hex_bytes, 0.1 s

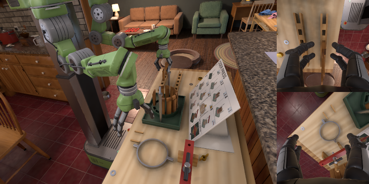R -64 436 415, 0 100 0, 84 0 54, 126, tips 18 -74 147, 18 74 147, -18 74 147, -18 -74 147. L 129 522 1006, 0 100 -1, -94 0 35, 46, tips 18 31 147, 18 -31 147, -18 -30 147, -18 31 147. Base. Camera 668, -6 58 81, 99 11 0

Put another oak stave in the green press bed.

800800800800800800000800800800800800800800800800800800800800800857800800800A26800800800800800800800800800800800800800800800
